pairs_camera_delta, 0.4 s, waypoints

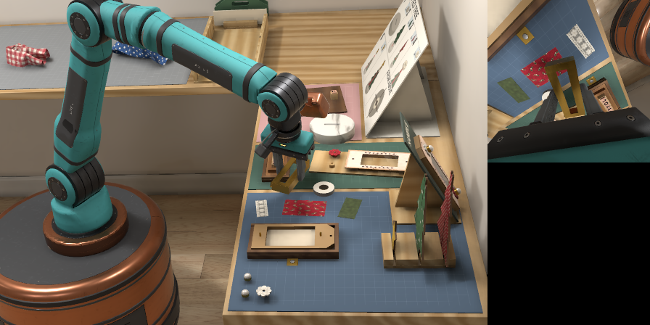R 109 22 1807, 11 72 69, -89 -24 40, 43. Camera 1862, -8 -84 -53

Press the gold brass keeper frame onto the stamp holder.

position x=-21 y=-62 z=+101 rotation rx=-0.1 ry=-16.0 rz=-8.0 grip=-10
